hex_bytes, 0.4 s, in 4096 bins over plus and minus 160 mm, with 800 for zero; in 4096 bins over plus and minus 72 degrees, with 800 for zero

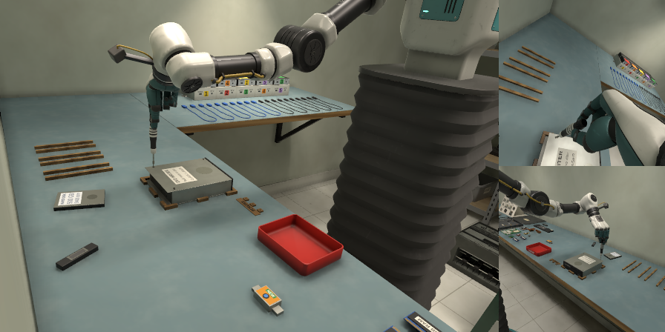R -205 265 833, -6 100 4, -33 -5 94, 3, tips 17 34 124, 16 61 126, 6 43 66, -9 41 59, -20 38 55. Base. Camera 1226, 4 40 92, 100 -9 0

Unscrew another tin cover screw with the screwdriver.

7FF8207E07F27FC800FFF800800800800800800800800800800800800800800800800800800
